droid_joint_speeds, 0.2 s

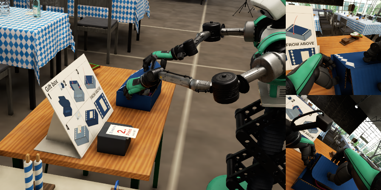R joints 88 16 -89 96 22 -84 87, 587 51 175, 37 -2 -93, 93 -5 37, 38, tips 16 22 124, 21 74 125, 4 75 125, -13 73 122, -27 74 109. L joints 74 46 -78 83 78 -35 51, 638 121 90, -1 -62 -79, -100 -6 6, 30, tips 16 -25 124, 21 -70 126, 4 -69 125, -13 -70 122, -27 -72 110. Torso joints 234. Base. Camera 337 1753 811, 15 -90 -40, -98 -19 8

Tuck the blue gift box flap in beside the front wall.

[-0.10, 0.03, -0.28, 0.08, -0.65, 0.06, 0.37, 0.77, 0.001, 0.005, 0.004, -0.005, -0.003, 0.005, 0.000, -0.006, 0.000, 0.000, 0.000, 0.000, 0.000, -0.005, 0.000, 0.00, 0.00, 0.00, 0.00, 0.00, -0.01, 0.00, 0.68, -0.007, 0.000, 0.001, 0.005, 0.003, -0.001, 0.000, 0.000, 0.000, 0.000, 0.000, 0.000, 0.000, 0.000, 0.000, -0.002, 0.000, 0.000, 0.00]
